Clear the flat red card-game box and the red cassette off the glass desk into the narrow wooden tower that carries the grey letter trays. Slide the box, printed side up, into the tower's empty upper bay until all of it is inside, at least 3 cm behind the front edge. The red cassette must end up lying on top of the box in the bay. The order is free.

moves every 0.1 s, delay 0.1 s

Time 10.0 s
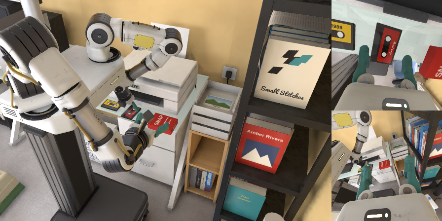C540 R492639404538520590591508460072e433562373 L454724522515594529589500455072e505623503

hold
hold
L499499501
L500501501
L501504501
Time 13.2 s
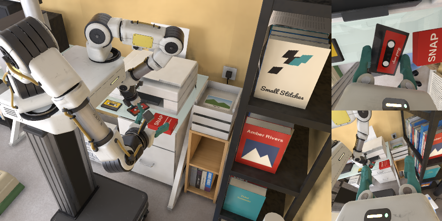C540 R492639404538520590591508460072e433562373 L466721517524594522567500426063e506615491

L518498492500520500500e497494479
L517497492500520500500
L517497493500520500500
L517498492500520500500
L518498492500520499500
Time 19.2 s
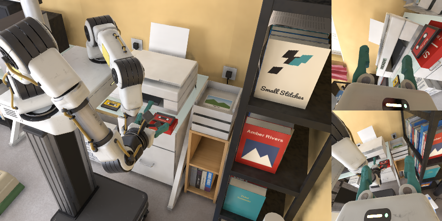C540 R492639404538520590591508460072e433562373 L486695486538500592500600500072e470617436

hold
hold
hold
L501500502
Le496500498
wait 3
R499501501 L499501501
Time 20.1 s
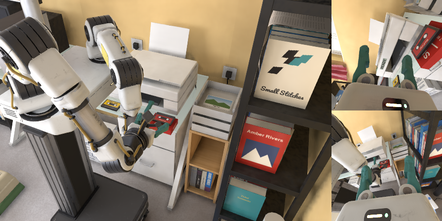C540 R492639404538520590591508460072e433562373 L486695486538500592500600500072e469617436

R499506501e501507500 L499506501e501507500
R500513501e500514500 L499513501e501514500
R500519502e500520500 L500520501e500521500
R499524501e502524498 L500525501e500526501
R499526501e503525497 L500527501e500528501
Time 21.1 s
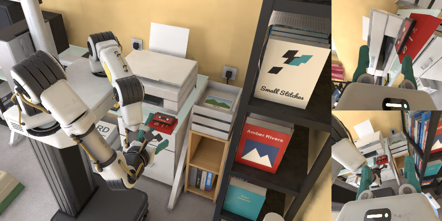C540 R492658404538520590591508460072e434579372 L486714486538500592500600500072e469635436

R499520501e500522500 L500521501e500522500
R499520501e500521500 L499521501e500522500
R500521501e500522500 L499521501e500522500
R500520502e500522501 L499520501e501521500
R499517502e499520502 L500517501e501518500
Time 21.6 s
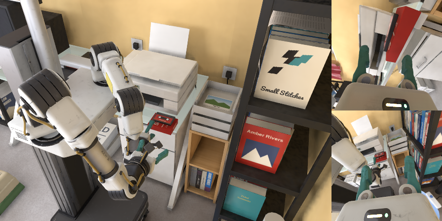C540 R492669404538520590591508460072e434590372 L486726486538500592500600500072e469646436

R499510501e498513503 L500511501e500512499
Le499506499
hold
hold
hold
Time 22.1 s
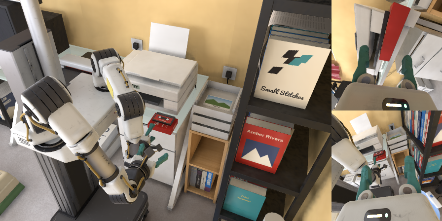C540 R492672404538520590591508460072e433596374 L486729486538500592500600500072e469651436

hold
L501500504
L502500508500501500493
L504500512
L506500515500500500488
L507500516
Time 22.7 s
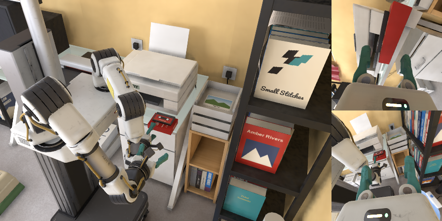C540 R492672404538520590591508460072e433596373 L487730489539500592500600500061e470651436

L506500515
L504500513
L503500510
hold
L501500502500500500497
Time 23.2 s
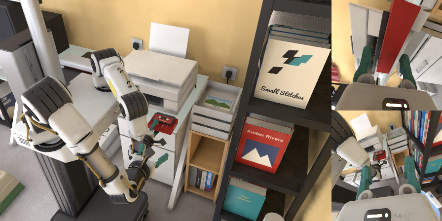C540 R492673404538520590591508460072e433596373 L490730496539500592500600500060e472652438

L500500501
L499499501500500500487
L499499501
hold
hold
hold
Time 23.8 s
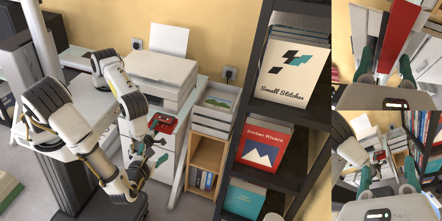C540 R492673404538520590591508460072e433596373 L490730496539500592500600500058e473652438

hold
L500500501500500500460
L500500501500500500460
L499500501499500500467
hold
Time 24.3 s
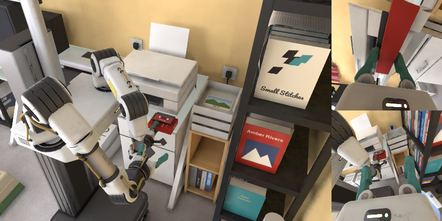C540 R492673404538520590591508460072e433596373 L490730496539499592500600501029e473652438

L500496499
L501491498
L508486495500501499500
L520484489
L533487484
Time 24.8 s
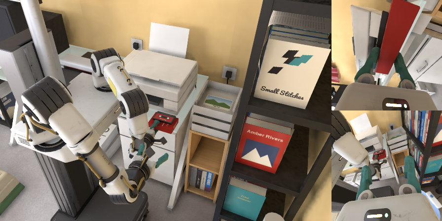C540 R492673404538520590591508460072e433596373 L492727494539501592500600499029e473648438

L544494481e510496506
L551498481e510503507
L553500480e510507508
L554500482e512511510
L555501486e513515512
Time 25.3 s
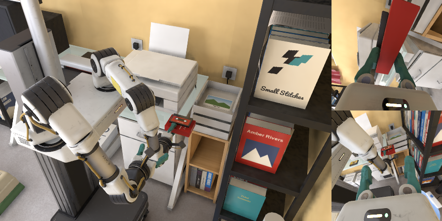C540 R492672404538520590591508460072e433595373 L514724485539500592500600500029e478646441

L553501496
L549501508
L539502516
L527502520
L514501517
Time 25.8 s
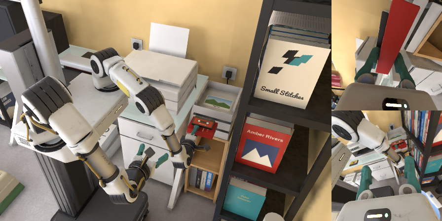C540 R492673404538520590591508460072e433596374 L540725484539500592500600500029e486654449

L505500509
hold
hold
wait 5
R499500501 L499500500
R499503501 L499502500
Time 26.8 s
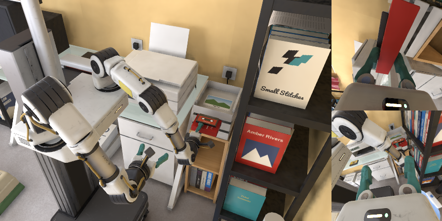C540 R492673404538520590591508460072e433596373 L543725488540500592500600500029e488655451

R499506501e501507499 L499505501e498508499
R499509501e500511500 L499509501e498511498
R499512501e500514501 L499512500e499514499
R499515501e500517500 L499515500e500517500
R500519501e500521500 L500519501e500521501
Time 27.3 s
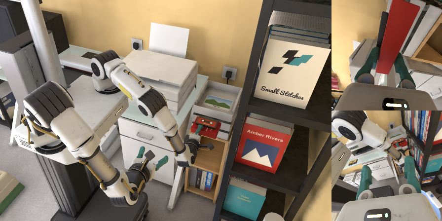C540 R492677404538520590591508460072e433600373 L543729488540500592500600500029e487659450

R500521500e500523499 L500521501e500523501
R499524500e502525498 L500524501e500526501
R499526501e503526497 L499526501e500528502
R499525501e502525498 L499524501e500526502
R499521501e501523500 L499521500e500522500
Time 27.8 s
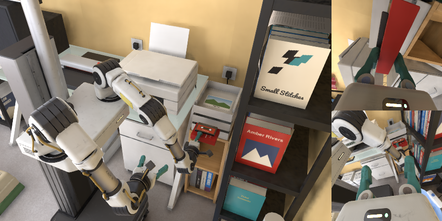C540 R492689404538520590591508460072e434611373 L543741488540500592500600500029e487671451

R499521501e501523500 L499521500e500523500
R499521501e501523500 L499521501e500523500
R499522500e501523499 L500521501e500523501
R499520500e500522500 L500520501e500522500
R500521501e500522500 L499520500e500522500
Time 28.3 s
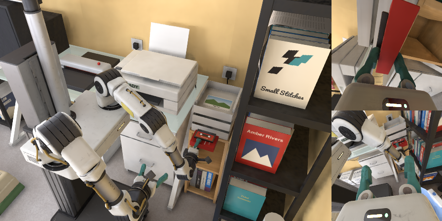C540 R492700404538520590591508460072e434623372 L543753488540500592500600500029e487683451

R500522501e501523500 L499521500e500523500
R499521501e501523500 L499521500e500523500
R499521501e500523499 L500522501e500524501
R499521501e500522499 L500520501e500522500
R499520500e501522500 L499519501e500521500
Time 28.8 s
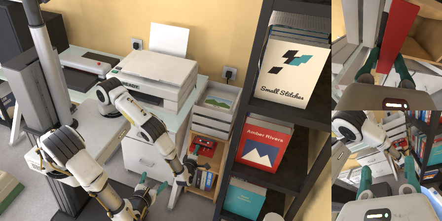C540 R492712404538520590591508460072e434634372 L543765488540500592500600500029e487695451

R499520500e501522500 L499520500e500521500
R500520501e500522500 L499520500e500522500
R500522501e501523499 L500521501e500524500
R499521501e501522500 L500521501e500523500
R499520500e500522500 L499520501e500522500
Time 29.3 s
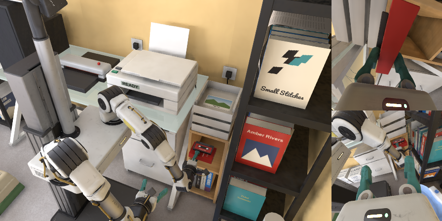C540 R492723404538520590591508460072e434646372 L543776488540500592500600500029e487706451

R499521501e500523500 L499521500e500523500
R499521501e500523500 L499521500e500523500
R499522501e501523500 L500522501e500524501
R499521500e501522500 L500520501e500522500
R500522500e501523499 L499521501e500523501
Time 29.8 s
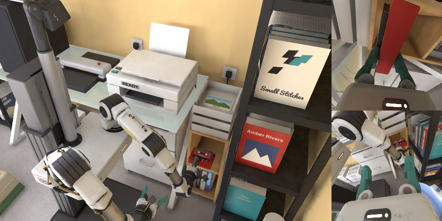C540 R492735404538520590591508460072e434657373 L543787488540500592500600500029e487717451

R500520501e500522499 L499520500e500522500
R499521501e500522499 L499521500e500523500
R499521500e501522500 L500520500e500522500
R499521500e501523500 L500521501e500523501
R500520501e500522500 L500521501e500522500
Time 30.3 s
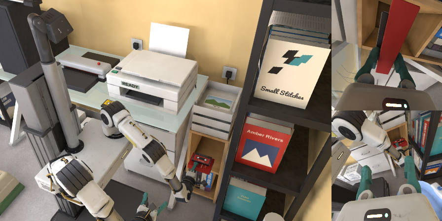C540 R492746404538520590591508460072e434668372 L543798488540500592500600500029e487728451

R500521501e500523500 L499521500e500523500
R499522501e501524500 L499521500e500523500
R499521500e500522500 L500520500e500522500
R499521500e500523500 L500521501e500523500
R500522500e500524500 L500522500e500524500
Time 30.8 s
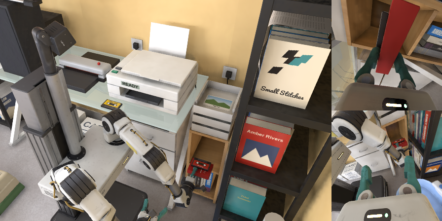C540 R492757404538520590591508460072e434680373 L543810488540500592500600500029e487740451

R500522501e501524500 L499522500e500524500
R499521501e500523500 L499521500e500523500
R499518501e499520501 L500518501e500520499
R499516500e498519502 L500515501e500517498
R500512500e499515501 L500511500e500513499
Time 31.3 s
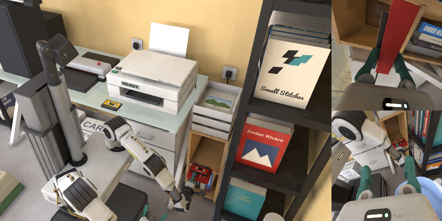C540 R492768404538520590591508460072e433691373 L543821488540500592500600500029e487751451

R500508501e500510500 L499508500e500510500
R499505501e501506499 L499505501
R499502501
hold
L500499500
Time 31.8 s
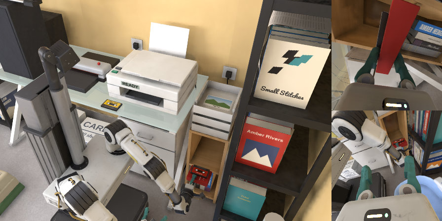C540 R492772404538520590591508460072e433696373 L543825488540500592500600500029e487755450

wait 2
L502501507
L505503514
L508504522501500500500
L510505526
L512506531
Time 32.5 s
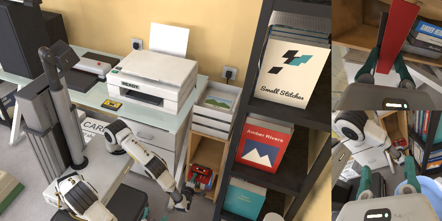C540 R492773404538520590591508460072e433696373 L545826493540500592500600500029e489756453

L513507534501501500500
L513507535
L513508534501501499500
L512510529e503517516
L509512523
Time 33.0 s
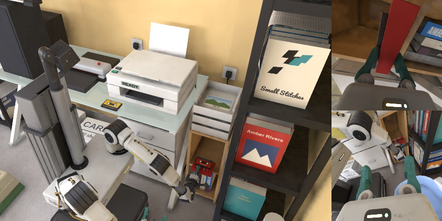C540 R492772404538520590591508460072e433696373 L552830510540498592500600502029e493762461

L505512514
L502511508
L501508503
L500505501
L500502501
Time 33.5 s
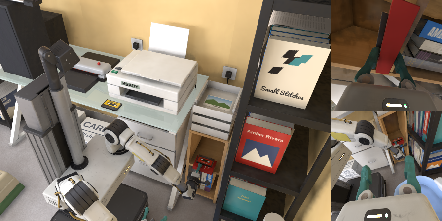C540 R492773404538520590591508460072e433696373 L555837517540498592500600502029e493770467

hold
hold
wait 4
L500499499
hold
hold
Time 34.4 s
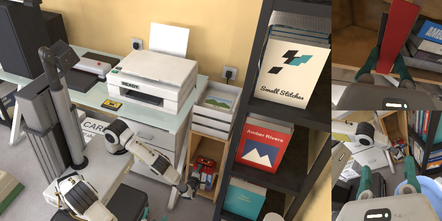C540 R492773404538520590591508460072e433696373 L555837517540498591501600502029e493771468

hold
L499499501500500500540
L499498501500500500540
L500498500500500500540
L500499499501500500540
L500499500500500500533
L499500501500500500500
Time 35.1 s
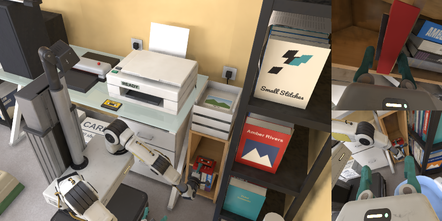C540 R492773404538520590591508460072e433696373 L555837517540498591500600502064e493771468

hold
hold
L498498497
L496497491
L494495484499500500500
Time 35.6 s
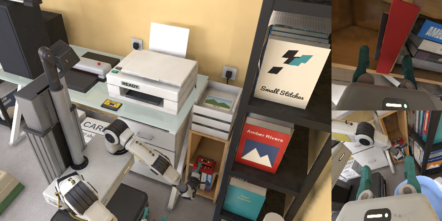C540 R492773404538520590591508460072e433696373 L555837517540498591500600503072e493771468

L494491478497500501500
L499484480494500502500
L507476487490499503500
L512476499490499504500
L514483510493499503500e507476502
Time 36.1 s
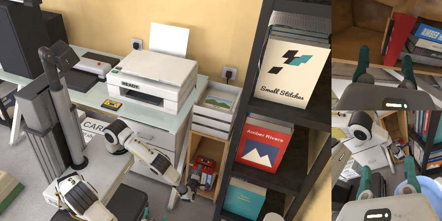C540 R492773404538520590591508460072e433696373 L554831508541506591497600494072e494759461

L512492518496499501500
L510496521
L509498521
L509499522
L509499521
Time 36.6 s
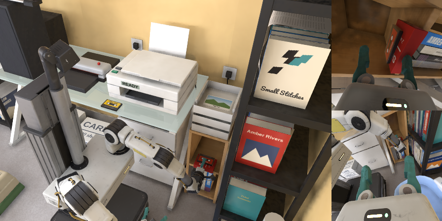C540 R492773404538520590591508460072e433696373 L560827516539514591495599487072e498753464

L509499521
L508499521
L508499519
L506499517
L505499513
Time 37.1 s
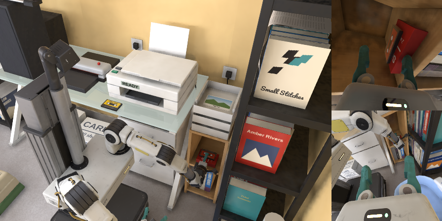C540 R492773404538520590591508460072e433696373 L565827527539514591495599487072e500755471

L503499508
L501499504
hold
hold
hold
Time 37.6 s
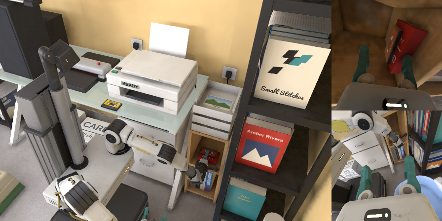C540 R492773404538520590591508460072e433696373 L566827531539514591495599487072e501756473

L497498493
L493496484e496496487
L488495473
L485494466
L483493461
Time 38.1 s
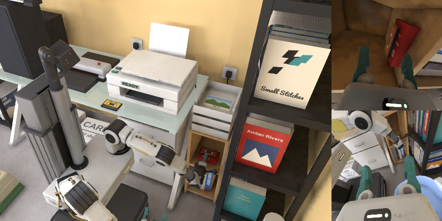C540 R492773404538520590591508460072e433696373 L563826523540514591495599487072e500754468

L481493459
L482493459
L484493463e489494481
L486495470
L490496478
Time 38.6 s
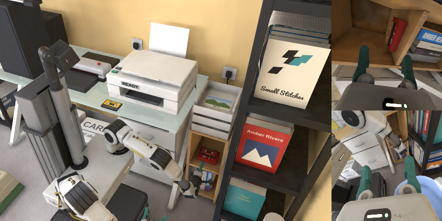C540 R492773404538520590591508460072e433696373 L555822503540514591495599487072e495747458

L494497488
hold
hold
hold
hold
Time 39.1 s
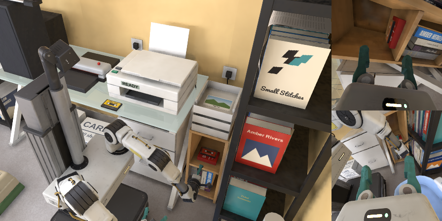C540 R492773404538520590591508460072e433696373 L553822498539514591495599487072e493746455

hold
hold
hold
hold
hold
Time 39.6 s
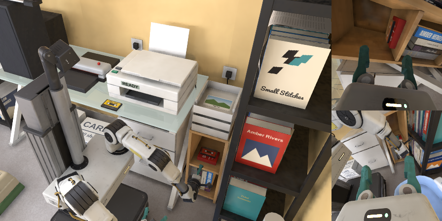C540 R492773404538520590591508460072e433696373 L553822498539514591495599487072e493746455

done
